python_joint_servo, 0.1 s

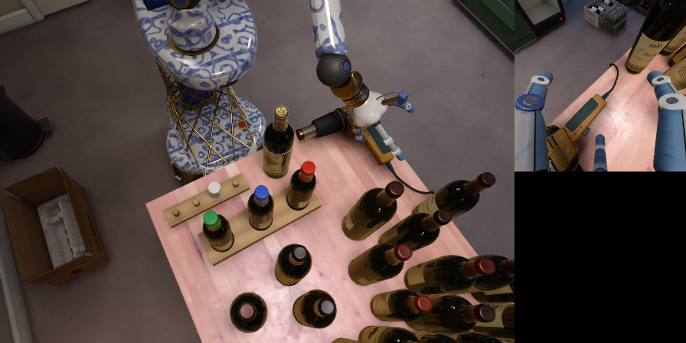R joints 116 -51 125 102 111 44 20, 617 326 146, 52 50 -69, 38 -86 -34, 142, tips 0 -82 147, 71 41 146, -71 41 146. Torso joints 476. Base. Camera 864 -159 921, -36 16 -92, 43 90 -1
arm.servo_j([2.027, -0.882, 2.185, 1.785, 1.936, 0.764, 0.349])
arm.gripper.move(0.142)
arm.move_thumb(0.000, -0.082, 0.147)
arm.move_index(0.071, 0.041, 0.146)
arm.move_middle(-0.071, 0.041, 0.146)
torso.move(0.476)
base.move(0.000, 0.000, 0.000)

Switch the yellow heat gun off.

arm.servo_j([2.012, -0.911, 2.201, 1.786, 1.986, 0.750, 0.328])
arm.move_index(0.071, 0.042, 0.146)
